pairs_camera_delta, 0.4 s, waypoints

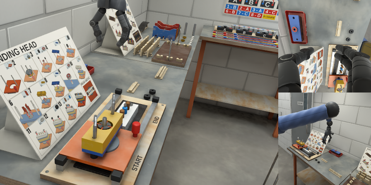R -115 -211 1064, -10 90 42, 96 20 -21, 67, tips 0 -45 176, 15 44 178, -15 44 178. Base. Camera 521, 10 -89 -44

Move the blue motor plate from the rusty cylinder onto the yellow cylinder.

position x=-120 y=-31 z=+72 rotation rx=+1.0 ry=+0.0 rz=+0.2 grip=+1 thumb thumb_x=+0 thumb_y=+0 thumb_z=+0 index index_x=+0 index_y=+1 index_z=+0 middle middle_x=+0 middle_y=+0 middle_z=+0 | base forward=+0 left=+0 turn_left=-0.1
